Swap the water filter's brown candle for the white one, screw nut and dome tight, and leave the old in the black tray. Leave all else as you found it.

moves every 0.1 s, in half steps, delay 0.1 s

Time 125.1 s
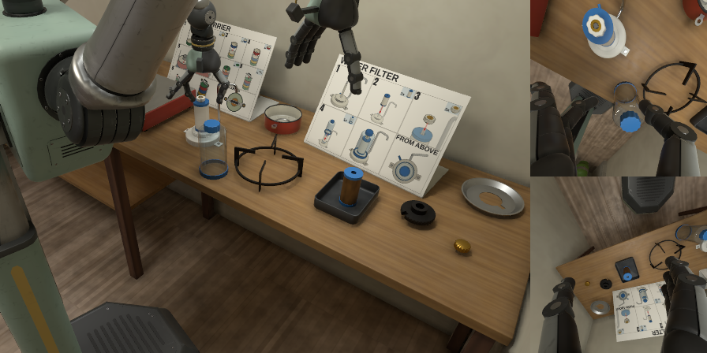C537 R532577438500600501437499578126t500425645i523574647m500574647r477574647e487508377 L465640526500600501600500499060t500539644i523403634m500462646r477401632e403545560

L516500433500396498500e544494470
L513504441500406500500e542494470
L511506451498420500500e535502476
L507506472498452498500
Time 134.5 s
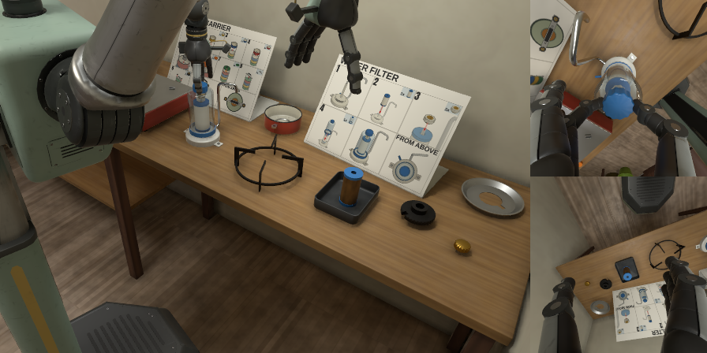C537 R532577438500600501437499578126t500425645i523574647m500574647r477574647e487508377 L457643555500600500499500400035t500527644i523419644m500474646r477412641e388542564

hold
Lt500474490i500501500m500541480
Lt500491498i500501500m500516496r500499500
Lt500501500i500499500m500500501
Li500499500
Lt500501500m500500499r500500501
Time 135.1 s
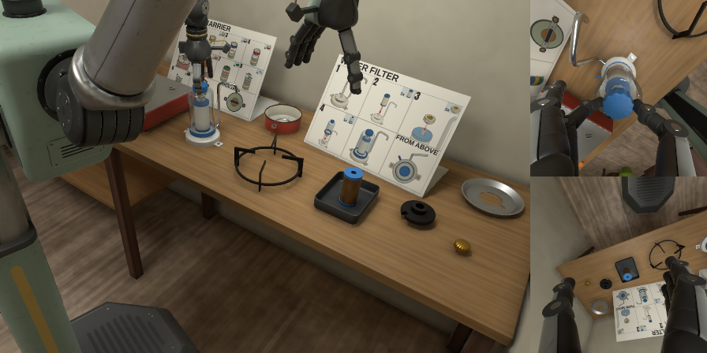C537 R532577438500600501437499578126t500425645i523574647m500574647r477574647e487508377 L457643555500600500499500400040t500529644i523419644m500471647r477412641e388541564

L498500498500490500500m500500499r500502501
L498500498498450500500t500502500m500499499r500501500
L498498500498408500500t500506500i500493496m500495500r500495497
L496498500500388500500t500506500i500488493m500495500r500491494
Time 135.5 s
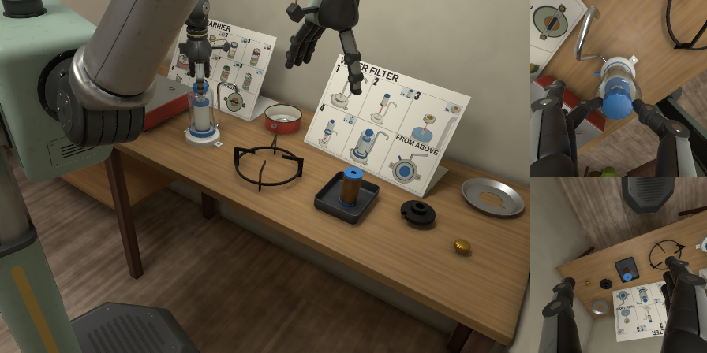C537 R532577437499600501437499578126t500425645i523574647m500574647r477574647e487508377 L457643554500600500524500403042t500530644i523419644m500469646r477416643e388542564

L496498498500386500500i500488492r500485489
L496498498500386500500i500490493m500499500r500490492
L498498500500386500500i500491493
L498498500498384498500i500491493r500495496e500514506
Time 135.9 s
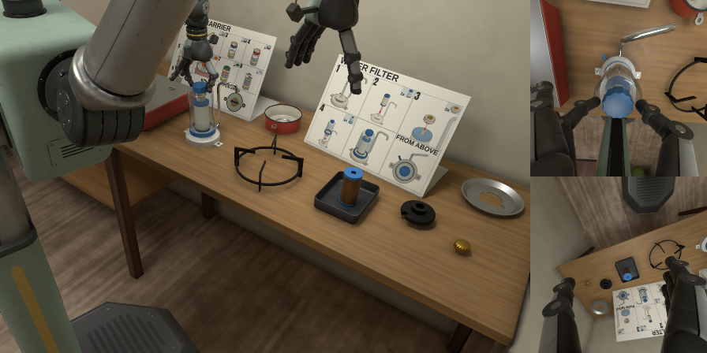C537 R532577437500600501437499578126t500425645i523574647m500574647r477574647e487508377 L457643555500600500593500464051t500535644i523404635m500466646r477406637e387548567

L498498500500386498500e502494498
L498498498500384500500
L498498498498384500500r500496497e504508502
L498498500498386500500i500499499r500496497e504494496
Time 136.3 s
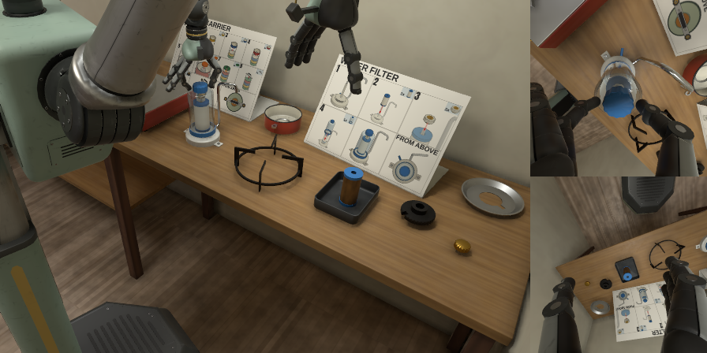C537 R532577437500600501437499578126t500425645i523574647m500574647r477574647e487508377 L457643555500600500593500537051t500535644i523398630m500466646r477403634e387548567

L498498500500386500500r500496497
L496498498500386500500r500496496e504506502
L496498498498386500500e504496498
L498498498498386500500i500498498e504492496
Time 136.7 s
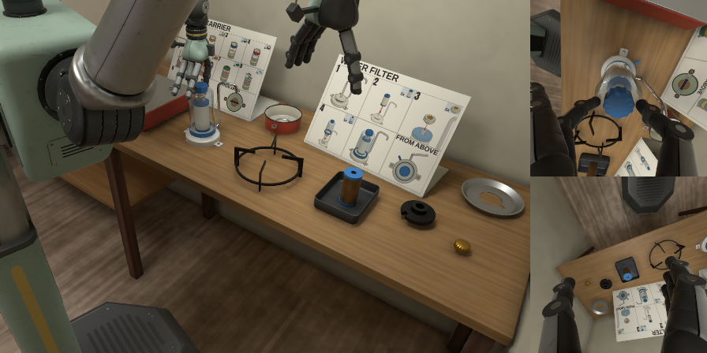C537 R532577438500600501437499578126t500425645i523574647m500574647r477574647e487508377 L457643555500600500532500595051t500535644i523399630m500466646r477399631e387549568

L498498498500386500500
L500498498500386500500e504502500
L498500500500386500500e504496498
L498498500500386500500
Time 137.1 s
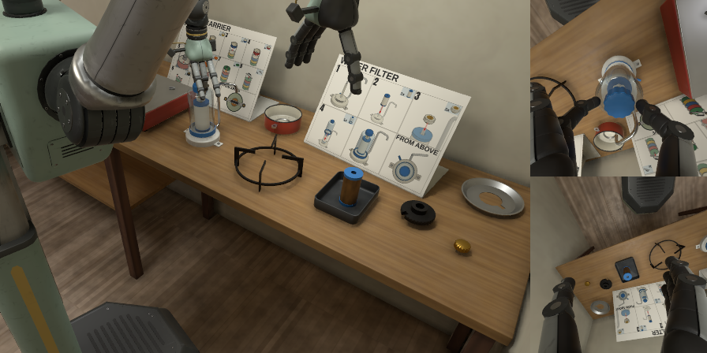C537 R532577438500600501437499578126t500425645i523574647m500574647r477574647e487508377 L457643555500600500441500581051t500535644i523399631m500466646r477398629e387547567

L498498498498386498500e502502500
L498500500498386498500e502496498
L498498500500394500500
L498498498500432500500
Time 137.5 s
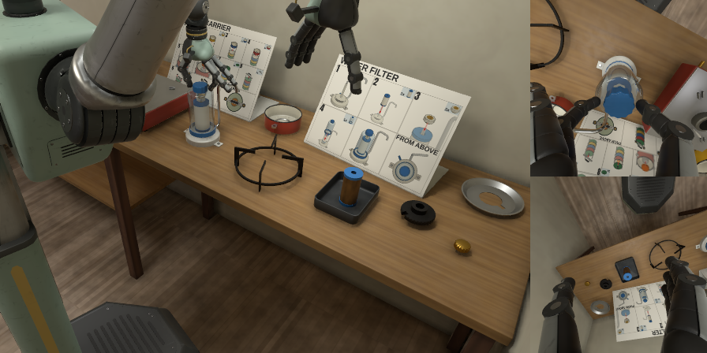C537 R532577438500600501437499578126t500425645i523574647m500574647r477574647e487508377 L457643555500600500402500519051t500535644i523399631m500466646r477398629e387548567

L498498498500476500500
hold
hold
L496500498t500499500i500498498m500501500
Lt500495500m500505500
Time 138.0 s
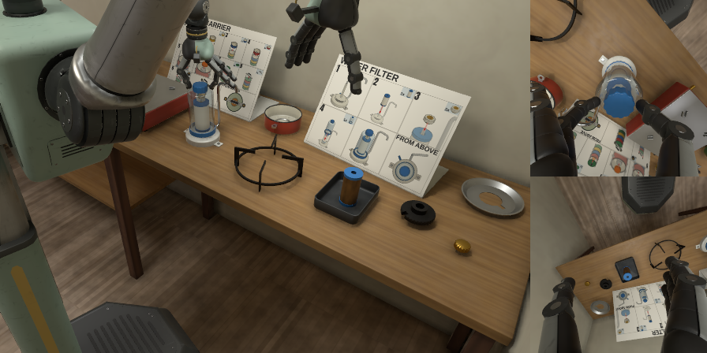C537 R532577438500600501437499578126t500425645i523574647m500574647r477574647e487508377 L457643555500600500400500499051t500535644i523399631m500466646r477398629e387549568

L496500500t500492500m500508500
Lt500490500i500498498m500511500
L496500498500502500500t500492498i500499499m500513497r500502502
L496498498500510500500t500481494i500502501m500530488r500504504
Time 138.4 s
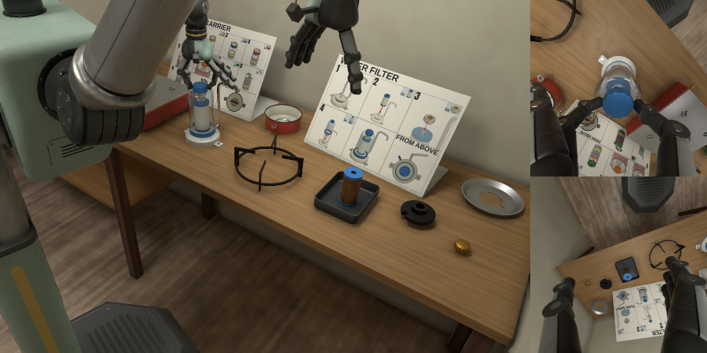C537 R532577438500600501437499578126t500425645i523574647m500574647r477574647e487508377 L457643555500600500400500500039t500528645i523400631m500472647r477398629e387549568

L498498498500548500500t500469487i500504503m500546475r500506505e504488494
L498498498500590500500t500467485i500506505m500549471r500506505
L498498498502610500500t500465484i500505503m500550471r500506505
L498498498502614500500i500503502r500507505e506482492
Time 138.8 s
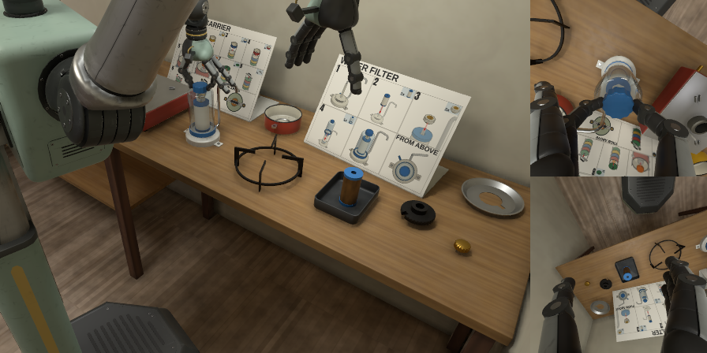C537 R532577438499600501437499578126t500425645i523574647m500574647r477574647e487508377 L456643555500600500406500535036t500527644i523407637m500473646r477403634e387547567

L498498498500614500500i500502502
L498498498500614500500i500506504r500506504e505480490
L498498498502614500500i500504502r500506504
L498498496502616500500i500501500r500506504e504498498
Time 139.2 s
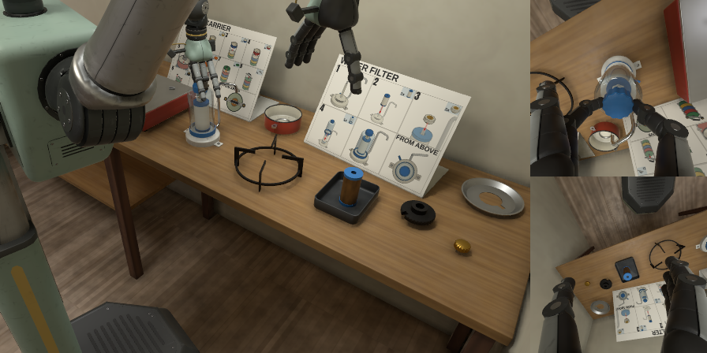C537 R532577438500600501437499578126t500425645i523574647m500574647r477574647e487508377 L457643555500600500464500593035t500527644i523410640m500474646r477410639e387543565

L496498496502614500500
L496498498500614500500
L496498496502614502500r500500499e506502500
L496498496502616500500
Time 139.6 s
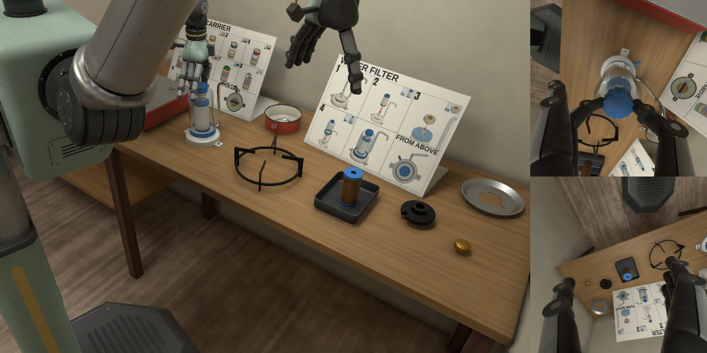C537 R532577438499600500437499578126t500425645i523574647m500574647r477574647e487508377 L457643555500600499547500588035t500527644i523416643m500474646r477416643e387542564

L496498498502614500500i500495497r500501500
L496498498502614500500r500505502e504506502
L496498498502614500500
L496498498500614500500r500505502e502504502
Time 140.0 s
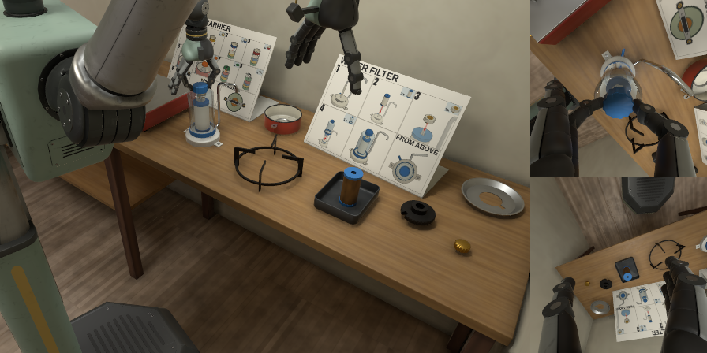C537 R532577437500600501437499578126t500425645i523574647m500574647r477574647e487508377 L457643555500600500598500522035t500527644i523414642m500474646r477417643e388542565

L496498498502614500500e502504502
L496498498502614500500
L496498498500614500500e502502500
L496498498500614500500
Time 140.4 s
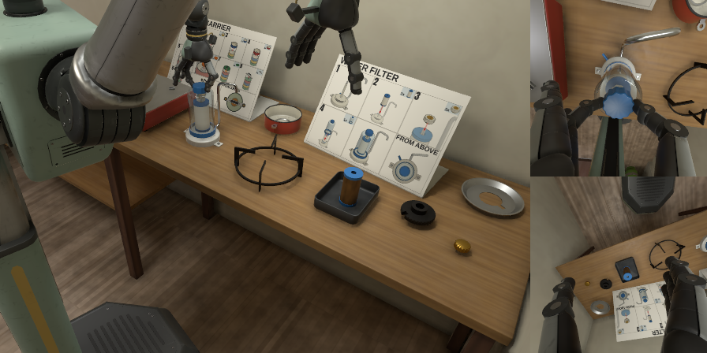C537 R532577438500600501437499578126t500425645i523574647m500574647r477574647e487508377 L457643555500600500580500440035t500527644i523412641m500474646r477422645e388542565

L496498498500616500500
L496498498502606500500
L496498498502566500500
L496498500500524500500
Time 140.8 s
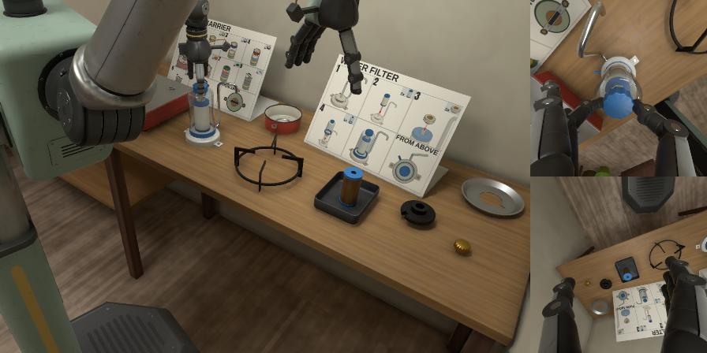C537 R532577438500600501437499578126t500425645i523574647m500574647r477574647e487508377 L457644555500600500510500401035t500527644i523412641m500474646r477422645e388540564

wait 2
Lt500473489m500540481
Lt500490497m500515496
Lt500501500m500500501
Lm500499500
hold
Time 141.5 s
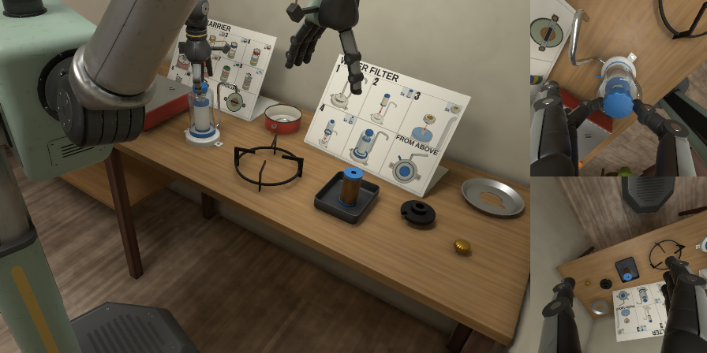C537 R532577437500600501437499578126t500425645i523574647m500574647r477574647e487508377 L457643555500600500500500400039t500529644i523412641m500472647r477422645e388540563

L496498498500492500500t500500499
L496498498500452500500t500502500m500498500
L498500500500410498500t500506500i500495497m500495500r500492496
L500500500500388498500t500507501i500491493m500494500r500486493
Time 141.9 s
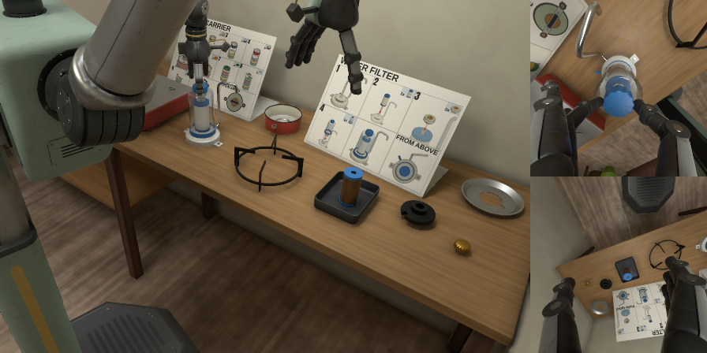C537 R532577437500600501437499578126t500425645i523574647m500574647r477574647e487508377 L456643555500600500533500406044t500531644i523411640m500469646r477421644e388542565

L498498500498384500500i500491493m500496500r500486492
L498498498498386500500t500503500i500492494m500499500r500487491
L498498498500386498500t500501500i500493494r500488491e500516506
L498498498500384498500
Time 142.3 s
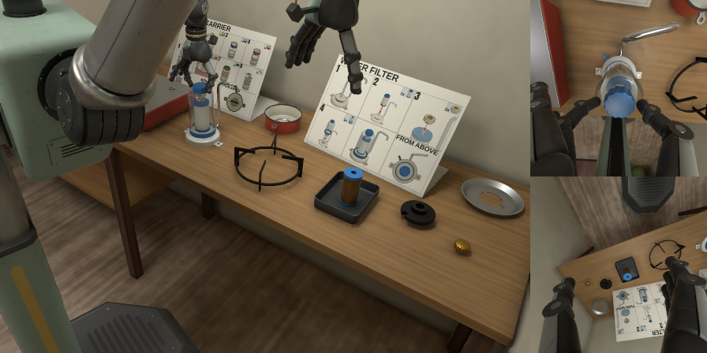C537 R532577438500600501437499578126t500425645i523574647m500574647r477574647e487508377 L456644555500600500593500463052t500536645i523401632m500466646r477403634e387547567

L498498498498384500500i500497497
L498500500498386500500r500498498e506512504
L498500500500386500500e506492496
L498498498500386500500r500499499
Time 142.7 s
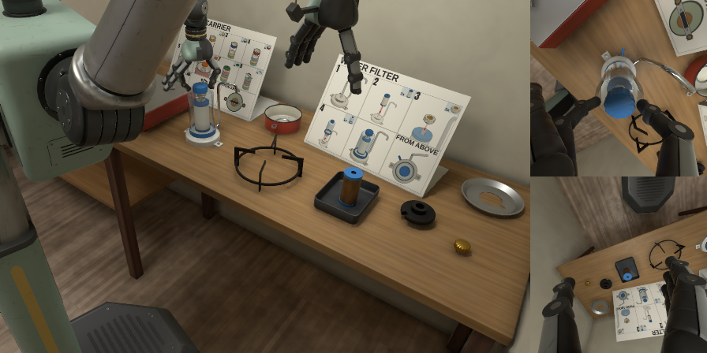C537 R532577438500600501437499578126t500425645i523574647m500574647r477574647e487508377 L456643555500600500593500537052t500536645i523398630m500466646r477398630e386549568

L498498498500386500500e504508502
L500498500498386500500e504496498
L498498500498386500500
L498498498500386500500e502506502
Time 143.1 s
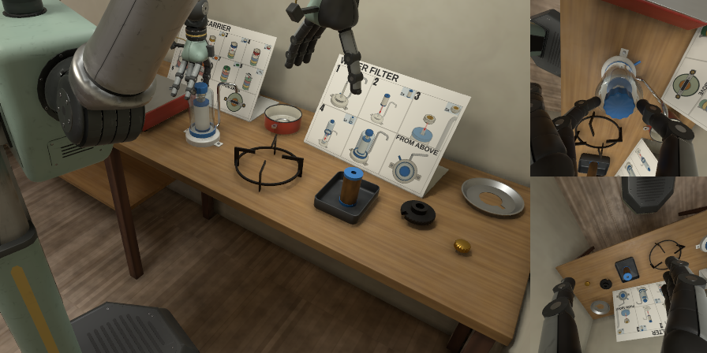C537 R532577438500600501437499578126t500425645i523574647m500574647r477574647e487508377 L456643555500600500533500595052t500536645i523398629m500466646r477397629e387548567

L498500498500386500500e504496498
L498498498500386500500e502494498
L498498498500386500500
L498498498500386498500e502500500
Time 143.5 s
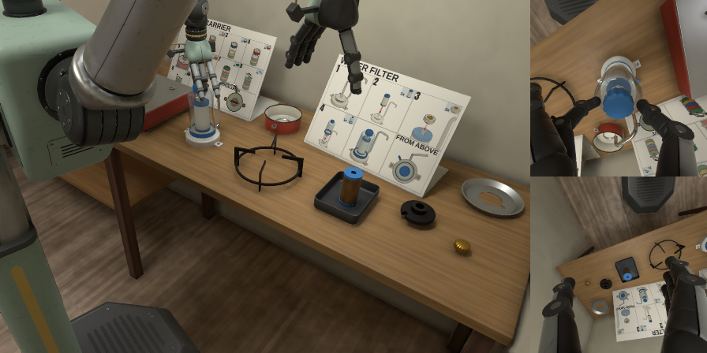C537 R532577438500600501437499578126t500425645i523574647m500574647r477574647e487508377 L456643555500600500450500587052t500536645i523398629m500466646r477397629e387548567

L498500500498386498500e502492496
L498498500498386498500
L498498500500392500500
L498498500500432500500
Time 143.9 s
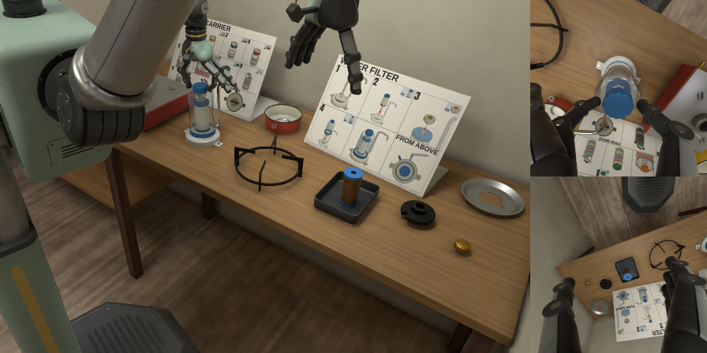C537 R532577437500600501437499578126t500425645i523574647m500574647r477574647e487508377 L456643555500600500402500520052t500536645i523398629m500466646r477397629e386549568

hold
hold
hold
L498498498500500500500
Lt500498500m500502500
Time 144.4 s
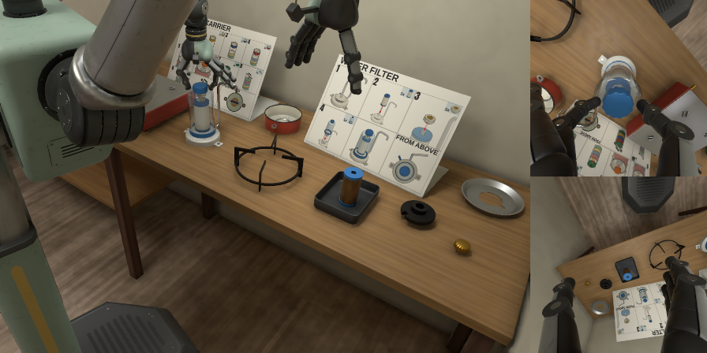C537 R532577438500600501437499578126t500425645i523574647m500574647r477574647e487508377 L456643555500600500400500500052t500536645i523398629m500466646r477397629e386550568

Lt500495500m500505500e506490496
L498498498t500492500m500508500
Lt500490500m500506500e506484492
Lt500491498i500502502m500513497r500502502
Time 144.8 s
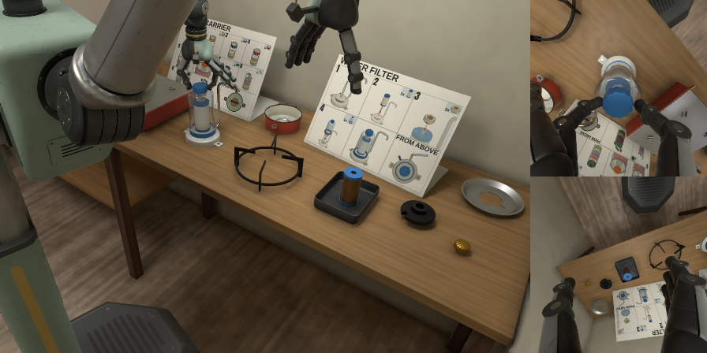C537 R532577438500600501437499578126t500425645i523574647m500574647r477574647e487508377 L457643555500600500400500500041t500530645i523398629m500471647r477397629e387548567

L496498498500502500500t500482494i500505504m500530489r500506505
L498498498500510500500t500471487i500506505m500546475r500506505
L498498498500548500500t500468485i500506505m500549471r500506505e506488494
L496498498500590500500t500466484i500506505m500551470r500506505
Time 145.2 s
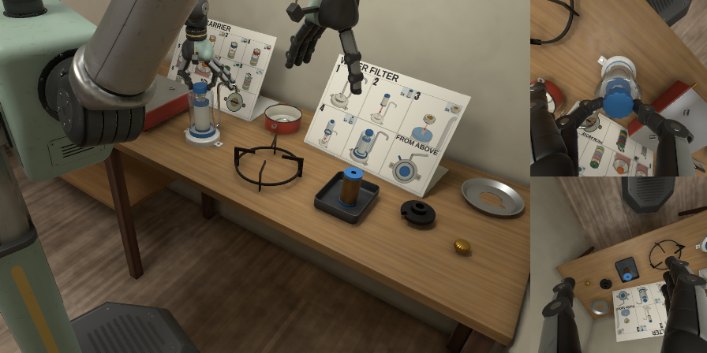C537 R532577438499600501437499578126t500425645i523574647m500574647r477574647e487508377 L457643555500600500400500507036t500527644i523403633m500474646r477403633e387547567

L496496498500610500500i500507505r500507505
L498496498500614500500i500507504m500550470r500507505
L498496498502614500500i500507504r500506504
L498496498502616500500i500507504r500506504
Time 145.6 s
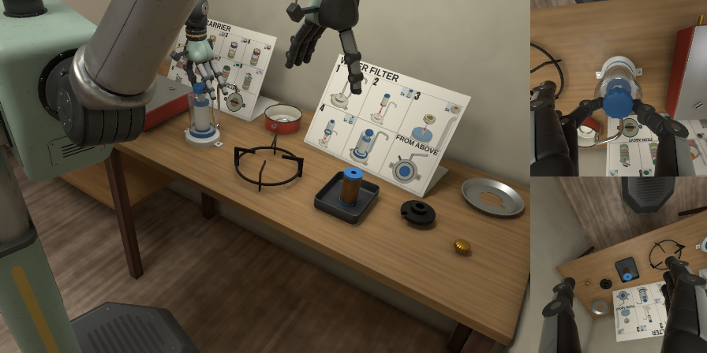C537 R532577438500600500437499578126t500425645i523574647m500574647r477574647e487508377 L456644555500600499436501577035t500527644i523411639m500474646r477410639e387544566

L498496496502616500500i500507504
L498496496502614500500i500507504
L498496496502614500500i500506503r500501500e504506502
L496496496502614502500
